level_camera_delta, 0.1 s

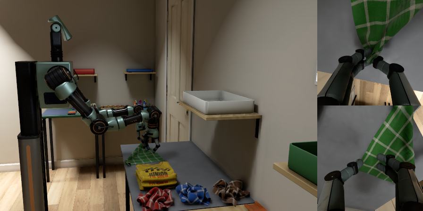R -44 568 1623, -6 99 15, -82 -14 56, 28, tips 0 -23 145, 12 22 146, -12 22 146. L -93 611 1906, 21 97 -12, -96 18 -23, 0, tips 0 3 144, 12 -4 148, -12 -2 145. Base. Camera 1413, 0 18 98, 100 -1 0

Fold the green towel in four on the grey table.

R529511519496488492501t500499500i500500500m500500500 L500500500500500500501t500477486i500524486m500517490 B500500500
